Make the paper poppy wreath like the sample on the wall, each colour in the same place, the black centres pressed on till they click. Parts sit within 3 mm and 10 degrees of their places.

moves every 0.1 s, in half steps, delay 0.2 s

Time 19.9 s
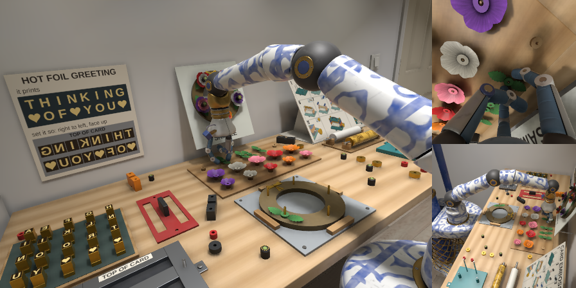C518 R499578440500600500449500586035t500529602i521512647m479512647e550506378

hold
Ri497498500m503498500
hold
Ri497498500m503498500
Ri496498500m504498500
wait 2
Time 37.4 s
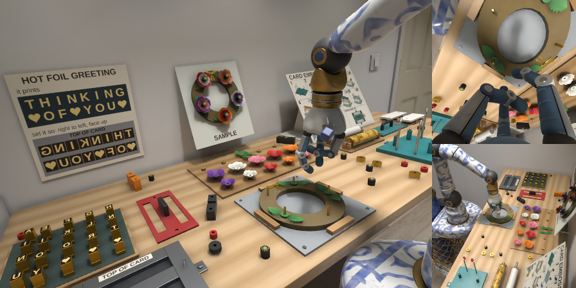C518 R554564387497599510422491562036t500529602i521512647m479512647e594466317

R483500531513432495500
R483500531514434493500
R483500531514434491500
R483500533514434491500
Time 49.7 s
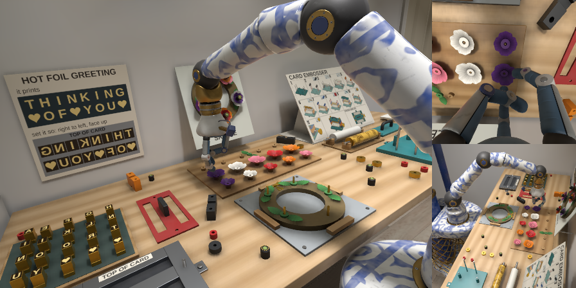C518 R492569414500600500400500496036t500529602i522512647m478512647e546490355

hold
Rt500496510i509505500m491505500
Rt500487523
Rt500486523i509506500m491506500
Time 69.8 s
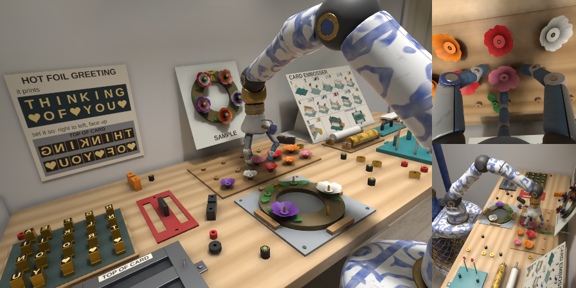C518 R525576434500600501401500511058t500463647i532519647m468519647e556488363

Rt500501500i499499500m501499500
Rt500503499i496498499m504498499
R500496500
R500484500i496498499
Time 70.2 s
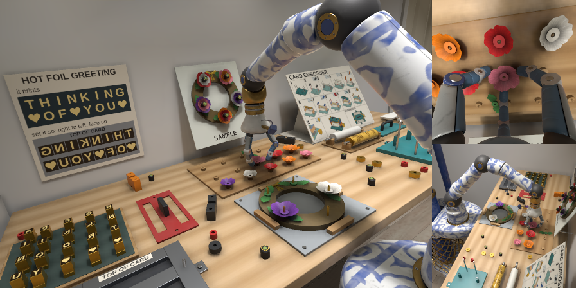C518 R525576434500600501401500511052t500466646i529517647m470517647e556488363

R503470497m503498499
R516464475500502500500t500502500e510476471
R527466451500504500500i497498499
R535472430500510500500
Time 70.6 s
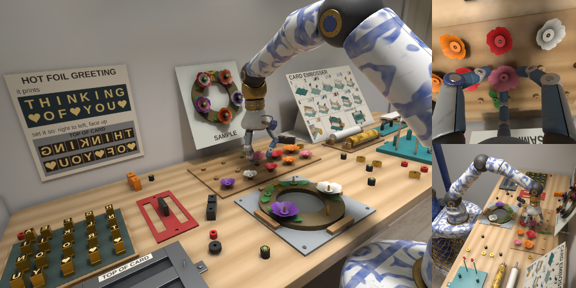C518 R527571432500600501401500511052t500466646i529517647m471517646e557485360

R540480419498516500500
R539484414498520500500
R539486414498520498500
R535488422498520498500
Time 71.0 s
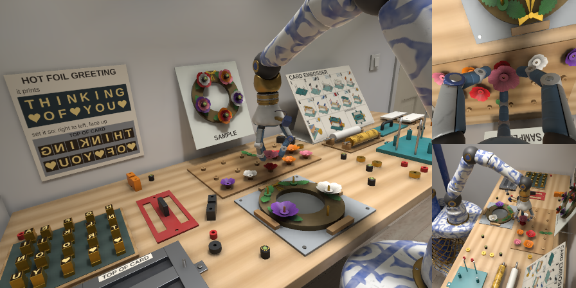C518 R536566413499600501403499524051t500466647i529517646m471517646e566475346

R529490433498518500500
R523492452498512500500
R515494468498508498500
R507496485
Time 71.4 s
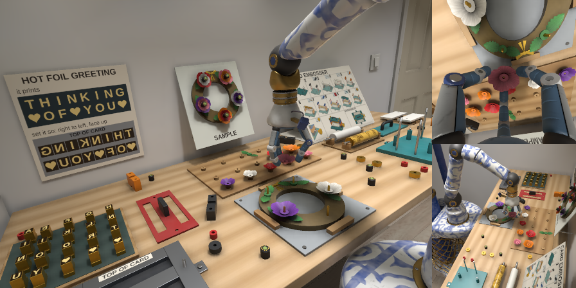C518 R541564401499600501406499534051t500466647i529517646m471517646e577469335

R501498494500502500500
R500500500
hold
hold
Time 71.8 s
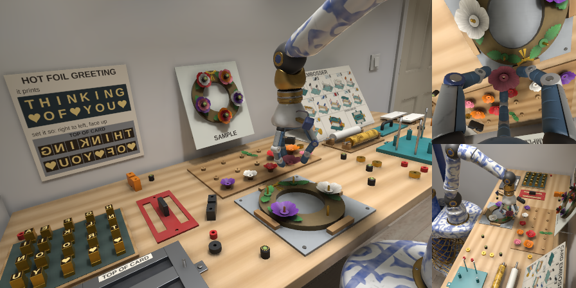C518 R542564399500600501407499536051t500466647i529517646m471516646e579469334

hold
hold
R501510484
R504518470500498500500
R506520464
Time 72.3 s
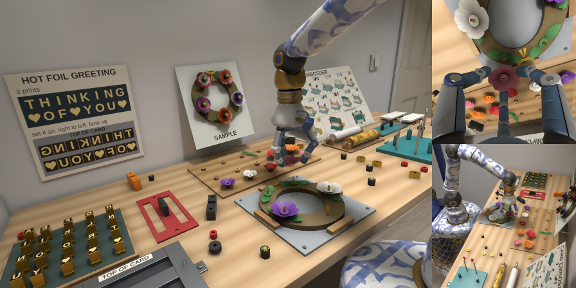C518 R542564398500600501407500536051t500466647i529517646m471516646e579469333

R504518470500498500500
R501514484
R498510498
R499510506
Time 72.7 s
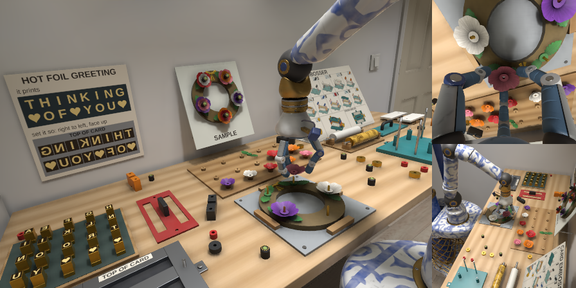C518 R543569392500600501406499534051t500466647i529517646m471516646e582468331

R499510506
R499512504
R500516500
R500518498
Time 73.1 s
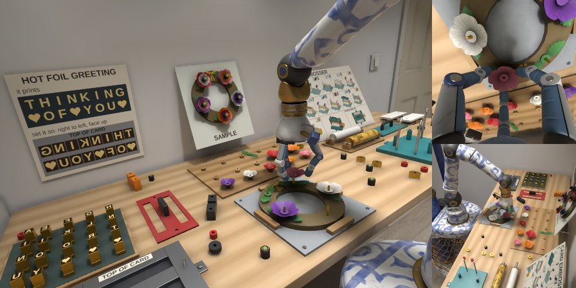C518 R543571393500600501406500535051t500466647i529516646m471516646e580468332

R500518498
hold
R502504500
hold
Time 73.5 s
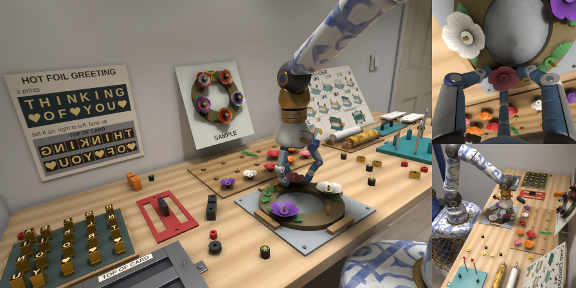C518 R543574393500600501406500534051t500466647i529516646m471516646e578469333

hold
Ri499499500m501499500
Rt500501500m501500500
Rt500499500i501500500m499500500
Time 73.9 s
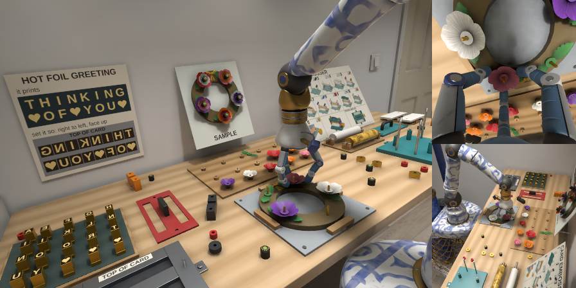C518 R543574393500600501406500535051t500466647i529516646m471516646e578469333

Rt500498500i501501500m499501500
Rt500497500i502501500m498501500
Rt500497500i502502500m498502500
Rt500495500i505503500m495503500
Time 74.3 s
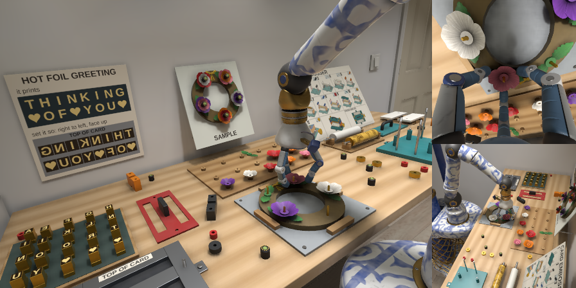C518 R543574393500600501406500535054t500464647i530517647m470517646e578469333

hold
hold
Ri502501500
R500496500
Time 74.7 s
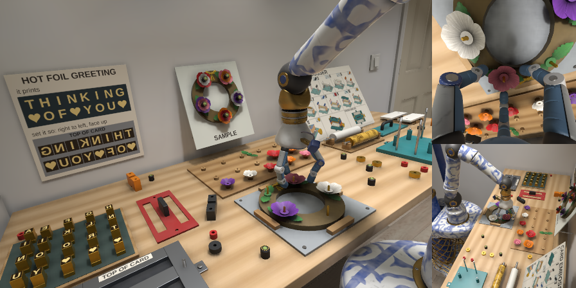C518 R543574393500600501406500535064t500459647i535520647m465520646e578469333

R500484500
R501470506
R500466531498498500500
R500470559498496500500
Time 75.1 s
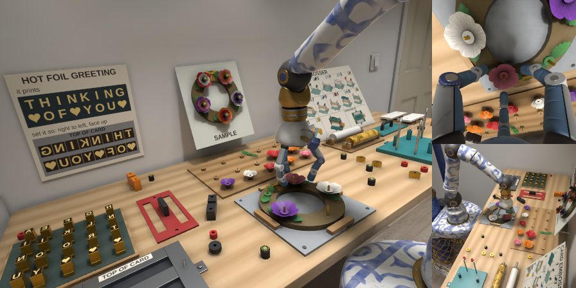C518 R543571394500600501406499535065t500459647i535520647m465520646e580468333

R501484582500496500500
R503498593500496500500
R499504598500494500500
R499506598500494500500e451536565
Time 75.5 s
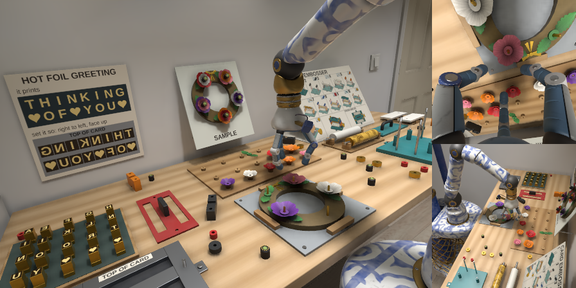C518 R543567410500600500405500532065t500459647i535520647m465520646e572472341

R502504597502496500500
R500504594502496500500
R500506586502496500500
R501506574502496500500
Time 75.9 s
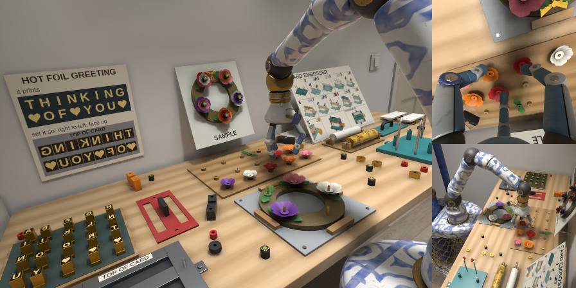C518 R543568430500600499404500528065t500459647i535520647m465520646e563481356

R500502555502496500500
R500500537
R500500518
hold
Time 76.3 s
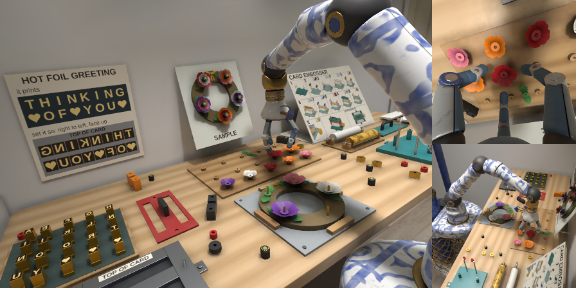C518 R543569443500600499403501525065t500459647i535520647m465520646e561488366

R500500500
hold
R500502500
R500514500
R498530502
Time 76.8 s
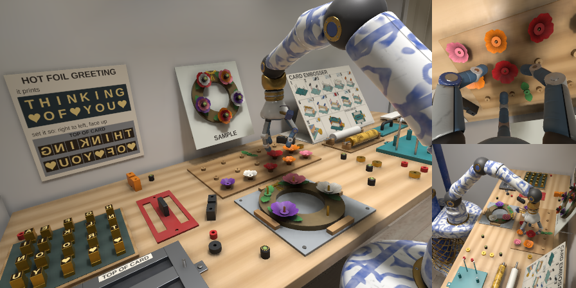C518 R543569444500600500403500525065t500459647i535520647m465520646e561488367

R498534502
R498528502
R500514500
hold
